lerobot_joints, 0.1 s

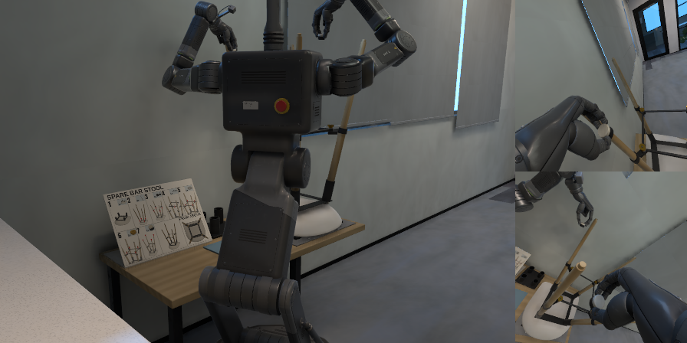R joints 106 25 -41 96 88 -100 19, 399 -55 1431, 20 9 -98, 58 79 19, 19, tips 14 30 124, 24 65 125, 6 64 125, -10 43 56, -22 42 51. L joints 82 55 -19 101 64 -102 35, 475 362 1387, 35 -20 -92, -94 -15 -32, 19, tips 15 -29 124, 24 -63 126, 6 -63 126, -10 -43 56, -22 -41 51. Torso joints 385. Base. Camera -1362 -476 1266, 91 36 -21, 36 -93 0
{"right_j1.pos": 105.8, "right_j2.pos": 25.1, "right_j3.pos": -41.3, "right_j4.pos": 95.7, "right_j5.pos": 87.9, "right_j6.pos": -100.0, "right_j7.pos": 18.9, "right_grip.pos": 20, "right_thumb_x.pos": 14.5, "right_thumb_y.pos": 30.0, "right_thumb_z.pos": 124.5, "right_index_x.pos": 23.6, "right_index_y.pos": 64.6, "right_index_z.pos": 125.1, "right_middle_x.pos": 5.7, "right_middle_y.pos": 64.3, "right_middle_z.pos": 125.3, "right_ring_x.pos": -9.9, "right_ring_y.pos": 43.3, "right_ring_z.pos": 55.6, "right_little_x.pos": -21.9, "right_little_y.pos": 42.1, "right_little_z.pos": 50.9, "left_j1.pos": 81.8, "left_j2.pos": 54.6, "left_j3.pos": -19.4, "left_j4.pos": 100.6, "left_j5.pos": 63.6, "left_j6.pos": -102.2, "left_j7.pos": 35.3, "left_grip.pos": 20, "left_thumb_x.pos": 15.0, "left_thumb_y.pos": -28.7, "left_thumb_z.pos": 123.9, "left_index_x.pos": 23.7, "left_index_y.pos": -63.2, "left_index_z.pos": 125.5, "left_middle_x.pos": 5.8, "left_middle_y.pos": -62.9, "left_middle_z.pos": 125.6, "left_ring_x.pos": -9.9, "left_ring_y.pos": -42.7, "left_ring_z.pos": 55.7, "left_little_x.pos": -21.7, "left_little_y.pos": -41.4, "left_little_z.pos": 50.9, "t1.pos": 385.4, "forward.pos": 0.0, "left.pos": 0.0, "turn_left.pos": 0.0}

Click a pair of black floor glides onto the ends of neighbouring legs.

{"right_j1.pos": 111.0, "right_j2.pos": 20.0, "right_j3.pos": -43.3, "right_j4.pos": 88.8, "right_j5.pos": 86.9, "right_j6.pos": -101.0, "right_j7.pos": 20.2, "right_grip.pos": 4, "right_thumb_x.pos": 15.1, "right_thumb_y.pos": 43.5, "right_thumb_z.pos": 120.5, "right_index_x.pos": 22.6, "right_index_y.pos": 58.7, "right_index_z.pos": 123.3, "right_middle_x.pos": 5.6, "right_middle_y.pos": 56.4, "right_middle_z.pos": 122.3, "right_ring_x.pos": -10.3, "right_ring_y.pos": 42.9, "right_ring_z.pos": 55.8, "right_little_x.pos": -21.4, "right_little_y.pos": 41.9, "right_little_z.pos": 51.1, "left_j1.pos": 93.4, "left_j2.pos": 52.1, "left_j3.pos": -24.5, "left_j4.pos": 88.5, "left_j5.pos": 60.4, "left_j6.pos": -105.0, "left_j7.pos": 29.9, "left_grip.pos": 4, "left_thumb_x.pos": 16.0, "left_thumb_y.pos": -42.0, "left_thumb_z.pos": 120.0, "left_index_x.pos": 22.9, "left_index_y.pos": -56.2, "left_index_z.pos": 123.2, "left_middle_x.pos": 6.4, "left_middle_y.pos": -56.6, "left_middle_z.pos": 123.3, "left_ring_x.pos": -10.0, "left_ring_y.pos": -42.6, "left_ring_z.pos": 55.8, "left_little_x.pos": -21.2, "left_little_y.pos": -40.9, "left_little_z.pos": 51.3, "t1.pos": 384.8, "forward.pos": 0.1, "left.pos": 0.0, "turn_left.pos": 0.0}
